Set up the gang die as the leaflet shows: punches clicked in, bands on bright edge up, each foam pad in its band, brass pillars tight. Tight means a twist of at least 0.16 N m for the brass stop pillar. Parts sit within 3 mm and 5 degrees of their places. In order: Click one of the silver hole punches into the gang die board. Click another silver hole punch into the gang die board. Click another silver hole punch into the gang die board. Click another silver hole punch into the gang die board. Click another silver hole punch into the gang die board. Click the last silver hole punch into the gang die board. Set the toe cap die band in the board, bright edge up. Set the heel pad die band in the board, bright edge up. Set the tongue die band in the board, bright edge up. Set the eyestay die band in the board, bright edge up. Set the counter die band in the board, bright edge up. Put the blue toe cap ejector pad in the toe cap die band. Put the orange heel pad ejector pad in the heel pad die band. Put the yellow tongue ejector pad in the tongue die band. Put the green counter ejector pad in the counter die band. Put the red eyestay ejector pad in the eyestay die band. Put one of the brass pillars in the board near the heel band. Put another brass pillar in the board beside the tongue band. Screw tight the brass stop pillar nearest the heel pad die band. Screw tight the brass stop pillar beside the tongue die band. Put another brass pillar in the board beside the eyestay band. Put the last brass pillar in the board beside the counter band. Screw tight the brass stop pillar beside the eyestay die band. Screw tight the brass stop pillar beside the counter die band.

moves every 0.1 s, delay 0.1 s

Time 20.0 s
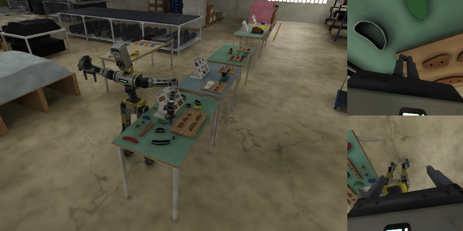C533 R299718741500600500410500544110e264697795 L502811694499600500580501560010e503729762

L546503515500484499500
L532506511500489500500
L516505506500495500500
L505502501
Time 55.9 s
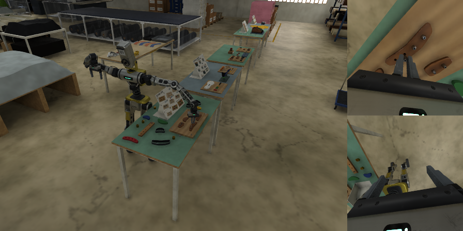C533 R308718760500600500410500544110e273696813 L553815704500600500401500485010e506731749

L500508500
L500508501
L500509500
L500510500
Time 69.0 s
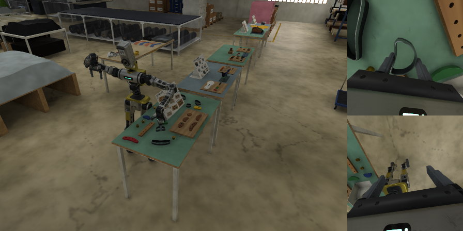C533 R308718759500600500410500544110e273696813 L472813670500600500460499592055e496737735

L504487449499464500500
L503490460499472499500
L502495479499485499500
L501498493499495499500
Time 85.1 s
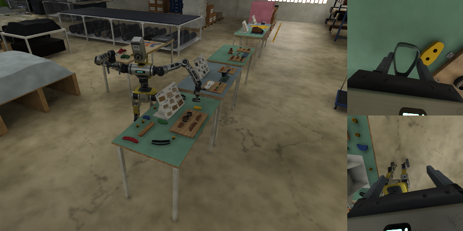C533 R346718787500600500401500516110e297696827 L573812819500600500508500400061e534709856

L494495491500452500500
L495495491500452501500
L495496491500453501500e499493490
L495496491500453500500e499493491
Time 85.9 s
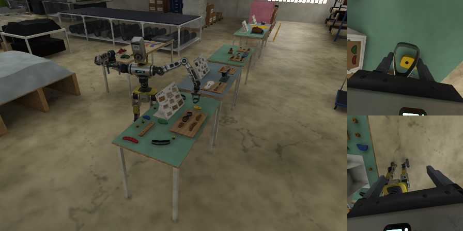C533 R346718786500600500401500516110e296696827 L568809812500600500598500482061e532702846

L499499499500495500500
hold
hold
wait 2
Le501503507
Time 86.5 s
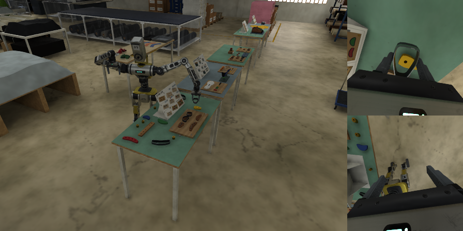C533 R346718787500600500401500516110e297696827 L568809811500600500599500484061e532702846

Le502507514
Le503511517
Le502512517
Le502512516
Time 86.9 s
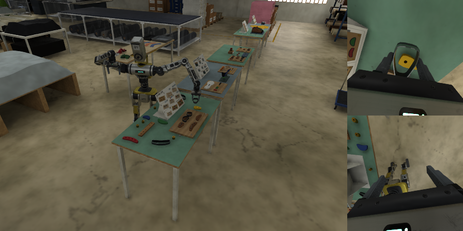C533 R346718787500600500401500516110e296696827 L568809811500600500599500484061e533706853

Le502514516
Le501513515
Le501515515
Le501516514
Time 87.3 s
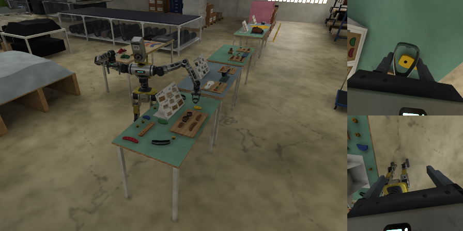C533 R346718787500600500401500516110e296696827 L568809812500600500599500484061e534712859

Le500517514
Le499518515
Le499519514
Le499520512
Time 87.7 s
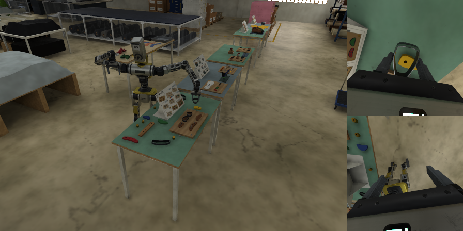C533 R346718787500600500401500516110e296696827 L568809811500600500599500484061e534720865

Le499521510
Le498520510
hold
hold
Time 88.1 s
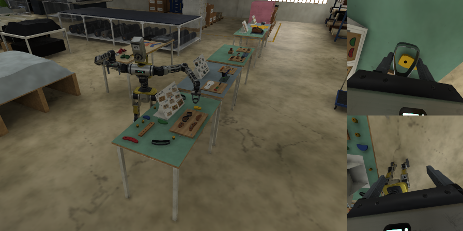C533 R346718787500600500401500516110e296696827 L568809811500600500599500484061e533727869

hold
hold
B502500497
B509500486
B520499469
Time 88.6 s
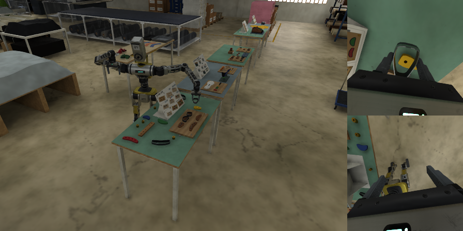C533 R345718787500600500401500517110e296696828 L568809810500600500599500483061e533727865

L499499497 B530499453
R498501498 B535499446
L499499498 B532499449
B524499462
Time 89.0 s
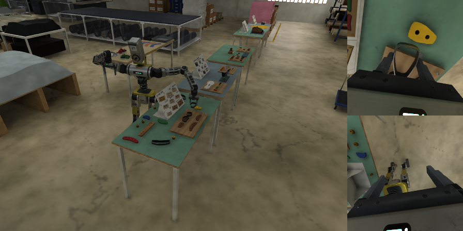C533 R332718784500600500405500531110e288696832 L555809775500600501595500469061e529727833

L501499503 B513499480
B508499494
R501499501 L502500503 B515500497
B529500493
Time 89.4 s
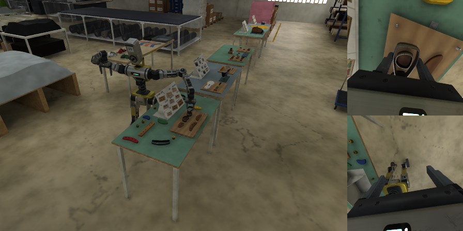C533 R326718783500600500407500536110e286696831 L549809762500600500593500464061e526727823

B543500489
B554499486
B559499484
B560499484
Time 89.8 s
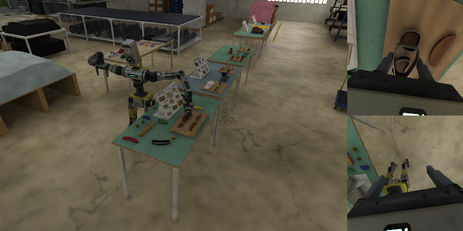C533 R317718767500600500408500539110e277696816 L539809739500600500592500461061e517727799

B557500485
B549500487
R501500501 B538499490
B525499493
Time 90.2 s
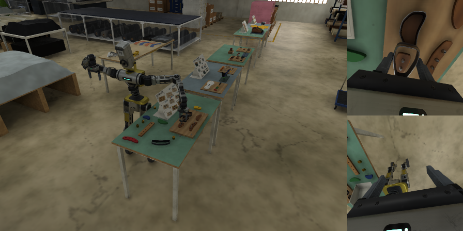C533 R304718748500600500410500543110e268696801 L525809711500600501590500457061e507727774

B511500497
hold
hold
hold
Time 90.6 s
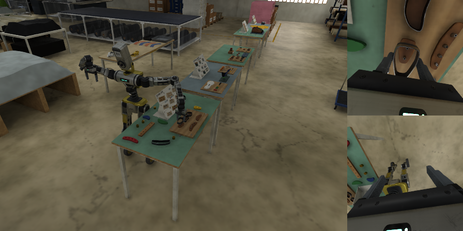C533 R302718746500600500410500544110e267696799 L523809706500600501590500456061e505727771

hold
hold
hold
hold
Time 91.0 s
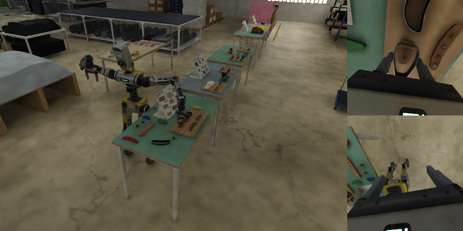C533 R302718746500600500410500544110e267696799 L523809706500600500590500456061e505727771

hold
L500509500
L499517500
L500512500
L500503500
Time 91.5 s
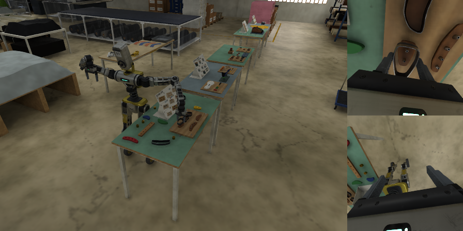C533 R302718746500600500410500544110e267696799 L522813706500600501590500456061e505728769

hold
hold
hold
hold
hold
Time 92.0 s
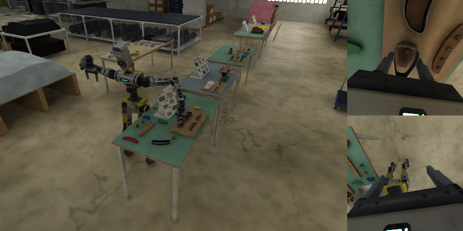C533 R302718746500600500410500544110e267696799 L522813706500600500590500456061e505728769

L500500501
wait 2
L500499500
hold
L501503500
L503511500500501500500
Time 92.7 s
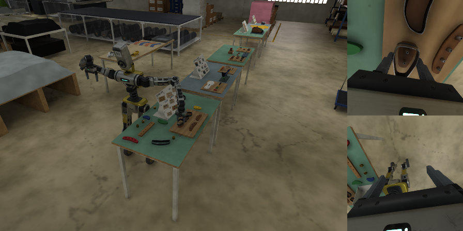C533 R302718746500600500410500544110e267696799 L523814706500600500590500456061e505728769

L503516499
L501516500
L500511500
L500506500
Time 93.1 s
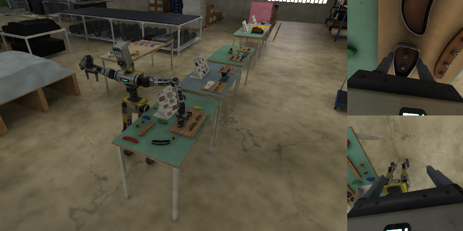C533 R302718746500600500410500544110e267696799 L523821706500600501590500455061e505730766

L500503500500500500514e501503501
L500502500500500500508e499505502
Le500502500
hold
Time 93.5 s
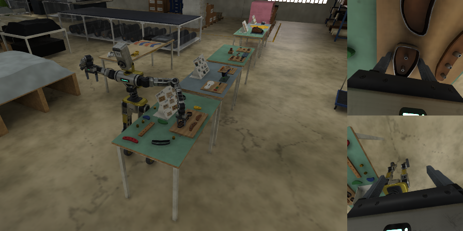C533 R302718746500600500410500544110e267696799 L523822706500600500590500456069e505731766

L500492500
L500478500
L493475491500504500500
L480484473500512500500e500499485
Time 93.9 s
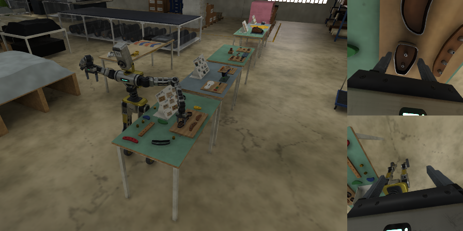C533 R302718746500600500410500544110e267696799 L522815705500600500589500454069e505728767

L470494458500518500489e499503470
L466498451500521500500e497504458
L465499449500522500500e494505453
L464500448500523500500e489505452
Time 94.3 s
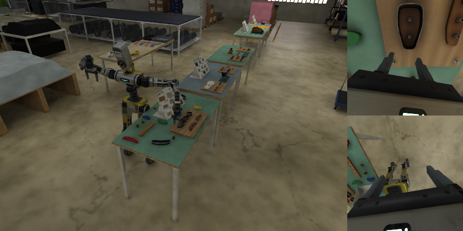C533 R302718746500600500410500544110e267696799 L508813685500600501571500429058e504730751

L464500449500523500500e485506451
L464500449500523500500
L464500449499522500500
L464500449499522500500
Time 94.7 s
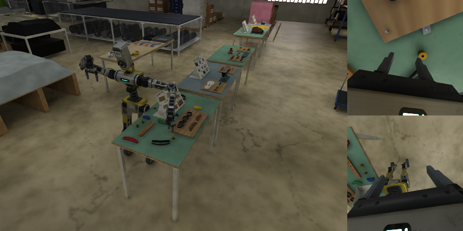C533 R302718746500600500410500544110e267696799 L493813662500600501543501409058e496732729

L465500449500522500500
L465501450500522500500
L469504457499519500500
L477509468499514499500
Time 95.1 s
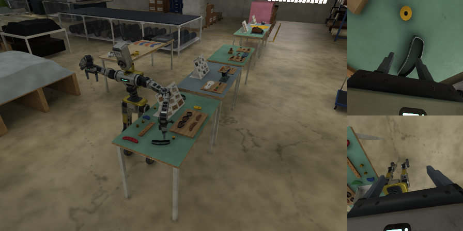C533 R302718746500600500410500544110e267696799 L478814641500600501512501401058e480736709

L487509481499509499500
L495505492
hold
hold
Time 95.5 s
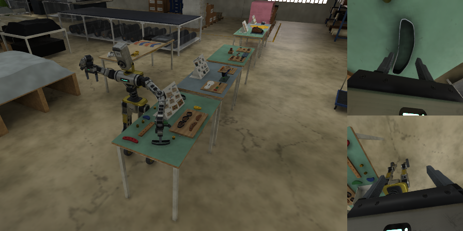C533 R302718746500600500410500544110e267696799 L474816636501600500504500400058e473738705

hold
hold
L502507501
L503515501
L502522501
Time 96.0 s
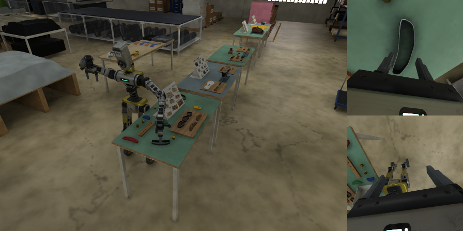C533 R302718746500600500410500544110e267696799 L475818637501600500504500400058e473740704

L500524500
L500517500
L500508500500501500481
hold
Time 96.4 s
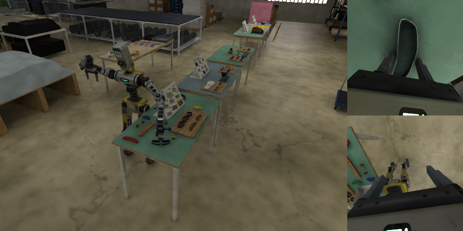C533 R302718746500600500410500544110e267696799 L475826637501600500504500400058e469744703

hold
hold
L500498500
L500485500
L502472502500501500490e514480505
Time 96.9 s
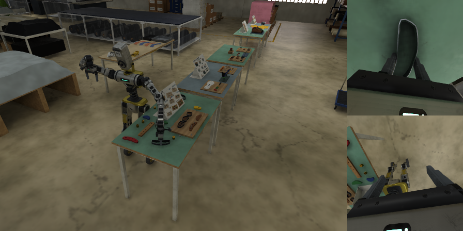C533 R302718746500600500410500544110e267696799 L475826637501600500503500400046e471743704

L515468512500511500500
L530472525500523500500
L542480534500531501500
L546488537500535501500
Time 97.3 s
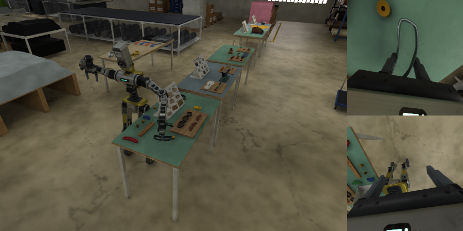C533 R302718746500600500410500544110e267696799 L484814644501600500480500402046e485734714

L547494539501537500500
L547497540500538500500
L548499540500538500500
L549499540500538500500
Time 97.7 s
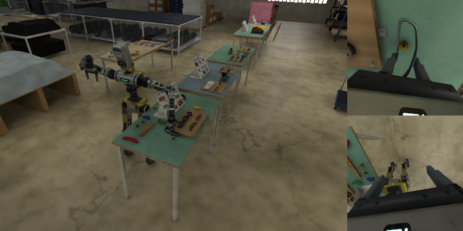C533 R302718746500600500410500544110e267696799 L505812661500600500431500428046e497732731

L548499540501538500500
L548499540501538499500
Re500500499 L548499540500538500500e509500526
L549499540500537500500e507502523
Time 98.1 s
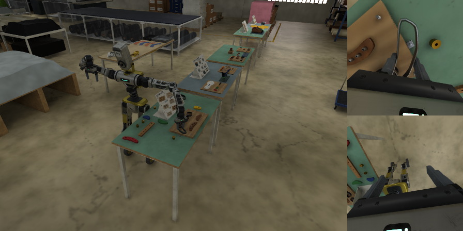C533 R302718746500600500410500544110e267696799 L526812679501600500403501477046e502731743

L548499539500537500500e504503518
L546500538500536499500e503503514
L536503530500530499500e502507506
L525506521500521499500e501507500
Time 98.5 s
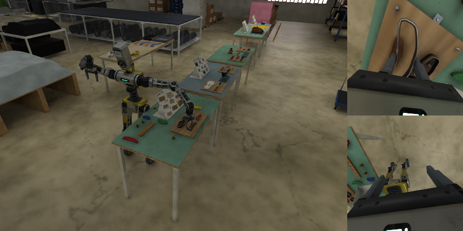C533 R302718746500600500410500544110e266696799 L546812696500600500405500530046e504733749

L512504510500511500500e500502496
Le499501497
hold
hold
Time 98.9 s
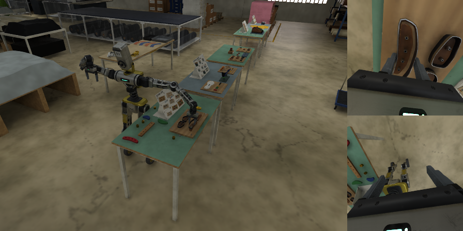C533 R302718746500600500410500544110e266696799 L550814699500600500410500543046e503733748

L502508500500501500500
L503516501500502500500
L502517500
L501513500
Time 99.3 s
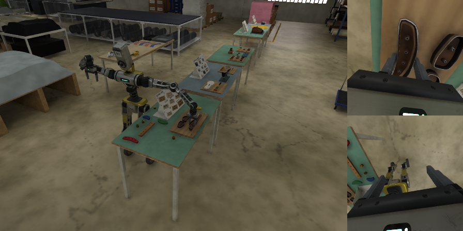C533 R302718746500600500410500544110e266696799 L551818700500600500411500545046e502736745

L500508500
L500504500500500500515
L500502500500500500508
R500503499500502500460 L500499500
